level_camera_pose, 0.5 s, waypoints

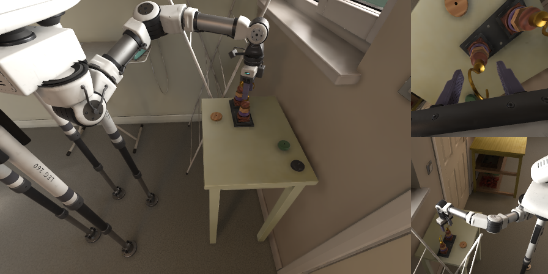R 163 423 649, 0 100 0, 44 0 90, 58. Base. Camera 580, -1 73 69, 100 2 0
R541606412500600500544500590058 B500500500

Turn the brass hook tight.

R541606412500600500544500590018
